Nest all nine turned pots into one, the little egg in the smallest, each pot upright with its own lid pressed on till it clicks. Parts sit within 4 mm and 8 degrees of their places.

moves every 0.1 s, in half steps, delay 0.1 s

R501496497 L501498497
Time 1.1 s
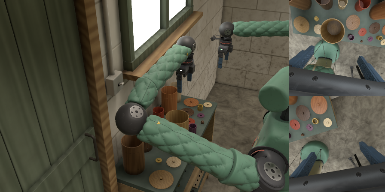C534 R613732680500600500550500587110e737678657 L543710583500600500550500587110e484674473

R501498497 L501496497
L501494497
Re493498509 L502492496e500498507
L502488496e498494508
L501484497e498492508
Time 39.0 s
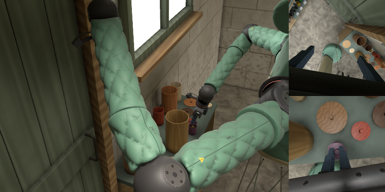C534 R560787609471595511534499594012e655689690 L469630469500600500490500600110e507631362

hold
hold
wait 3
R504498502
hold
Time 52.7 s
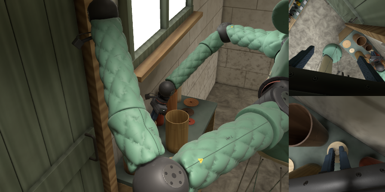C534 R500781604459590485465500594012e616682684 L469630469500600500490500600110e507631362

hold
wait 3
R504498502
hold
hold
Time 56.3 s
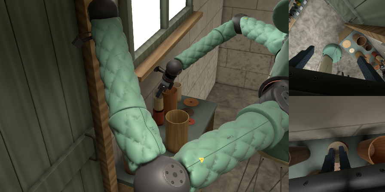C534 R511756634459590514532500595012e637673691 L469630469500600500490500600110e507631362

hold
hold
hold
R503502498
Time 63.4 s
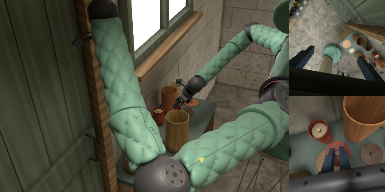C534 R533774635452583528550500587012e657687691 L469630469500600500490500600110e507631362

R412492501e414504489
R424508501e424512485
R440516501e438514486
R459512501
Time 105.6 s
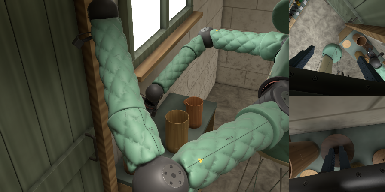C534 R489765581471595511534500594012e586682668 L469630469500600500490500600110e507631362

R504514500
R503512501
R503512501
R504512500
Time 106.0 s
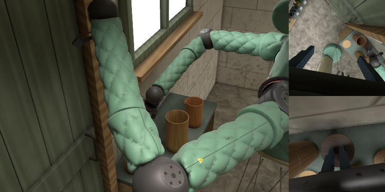C534 R489768581471595511534500594012e586684667 L469630469500600500490500600110e507631362

R504514500
hold
hold
R503508501
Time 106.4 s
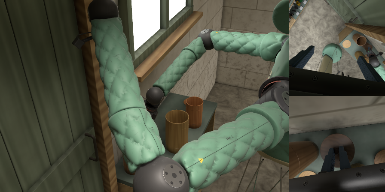C534 R490769581470595511534500594012e587685667 L469630469500600500490500600110e507631362

R503506501
R503494501
R505482504e495490499
R516470516e509482511
R533464532e529480525
R550466549e550480537
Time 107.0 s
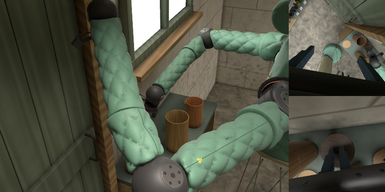C534 R490767582471595511534500594012e588683669 L469630469500600500490500600110e507631362

R561464564e567478546
R569458573e579472551
R571452576e582466547
R570440575500502500500e588464545
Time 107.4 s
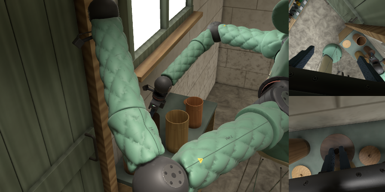C534 R502760594471595511534500594012e602677678 L469630469500600500490500600110e507631362

R568432567e584460539
R567422553e578456533
R566412544e575454528
R568408536e574458523
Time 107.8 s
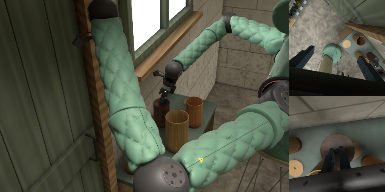C534 R516746609471595511535500594012e622668688 L469630469500600500490500600110e507631362

R572406534e582456523
R577412535e586462519
R580422536e592466517
R583442537500498500500e593476512
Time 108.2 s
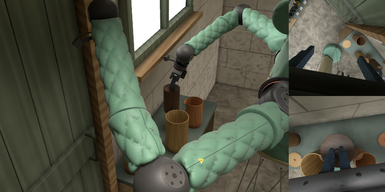C534 R531728616471595511535500594012e641659693 L469630469500600500490500600110e507632362

R586462539e601490509
R589486540e608502505
R588504538e602504499
R579512534
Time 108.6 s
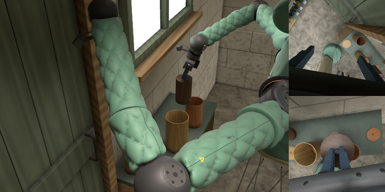C534 R549720624470595511534500594012e664656695 L469630469500600500490500600110e507631362

R563510528
R544510518
R525506511
R512500504
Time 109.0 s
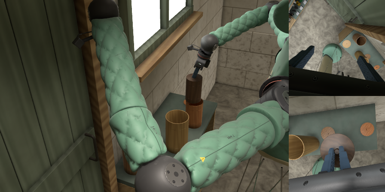C534 R562724630470595511534500594012e683657693 L469630469500600500490500600110e507631362

hold
hold
hold
hold
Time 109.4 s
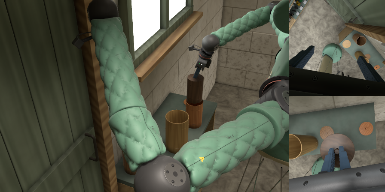C534 R563724630471595511534500594012e684658693 L469630469500600500490500600110e507631362

hold
R503496498
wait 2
R502496499
hold
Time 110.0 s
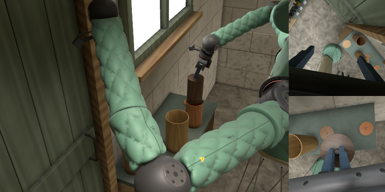C534 R563724630471595511534500594012e684658693 L469630469500600500490500600110e507631362

hold
hold
R505502497
R507508496
R505514497
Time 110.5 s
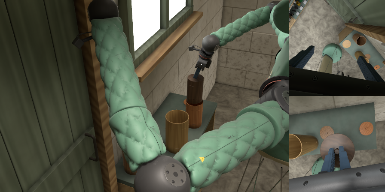C534 R563725630471595511534500594012e684658693 L469630469500600500490500600110e507631362

R503520501
R503538501
R502556499
R502580499e475526501
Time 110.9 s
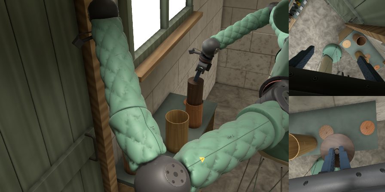C534 R564731630471595511534500594012e684660693 L469630469500600500490500600110e507631362

R503598501e473528502
R504606500e469536500
R503602498e469540500
R503584498e471534499
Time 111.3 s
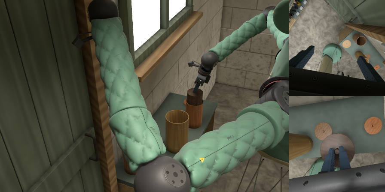C534 R564751630471595511534500594012e680666693 L469630469500600500490500600110e507632362

R504566500e478528499
R504542500e480520498
R503522498
R502508499
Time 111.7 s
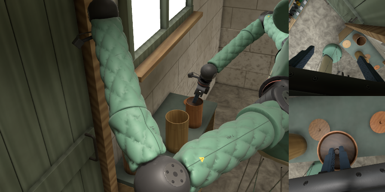C534 R564766630471595511534500594012e677672693 L469630469500600500490500600110e507631362

hold
hold
hold
R503500501500500500515
hold
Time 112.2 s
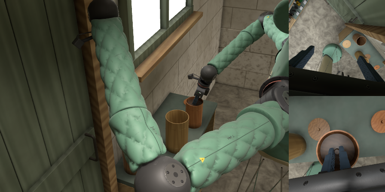C534 R564768629471595511534500594012e676673693 L469630469500600500490500600110e507631362

hold
hold
R501498502
R501484502
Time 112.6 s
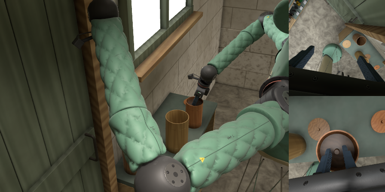C534 R564768630471595511534500594028e676673693 L469630469500600500490500600110e507631362

R502470503
R504460511
R505456527
R506464552
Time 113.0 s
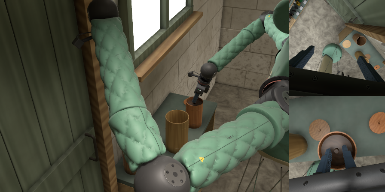C534 R564763631471595511534500594027e678671693 L469630469500600500490500600110e507631362

R507474578
R509490593e545478494
R510508594
R507534586
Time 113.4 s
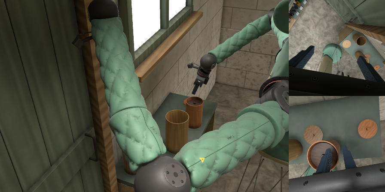C534 R565758645471595511534500594027e689666692 L469630469500600500490500600110e507631362

R507560582
R506574576
R505580571
R505582567
